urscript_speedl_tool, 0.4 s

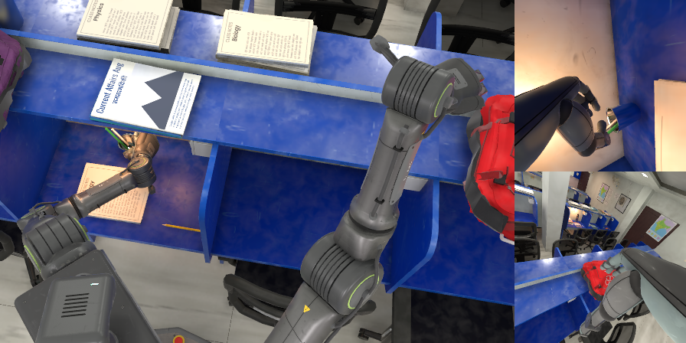R 333 800 527, 2 98 19, 87 -11 49, 114, tips 18 -13 147, 25 124 148, 5 125 149, -15 125 145, -33 123 122. L -360 1684 899, -67 59 44, -61 -11 -78, 11, tips 21 -35 128, 21 -77 130, 7 -52 89, -12 -48 79, -25 -47 71. Camera 2563, 4 90 43, 100 -4 0

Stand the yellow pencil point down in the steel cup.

speedl(in_tool([0.000, 0.000, 0.000, 0.00, 0.00, 0.00]), a=5) # right
rq_move(0) # right
set_thumb([0.000, 0.000, 0.000]) # right
set_index([0.000, 0.000, 0.000]) # right
set_middle([0.000, 0.000, 0.000]) # right
set_ring([0.000, 0.000, 0.000]) # right
set_little([0.000, 0.000, 0.000]) # right
speedl(in_tool([0.090, 0.013, -0.061, 0.35, 0.12, 0.60]), a=5) # left
rq_move(230) # left
set_thumb([0.000, 0.000, 0.000]) # left
set_index([0.000, 0.000, 0.000]) # left
set_middle([0.000, 0.000, 0.000]) # left
set_ring([0.000, 0.000, 0.000]) # left
set_little([0.000, 0.000, 0.000]) # left
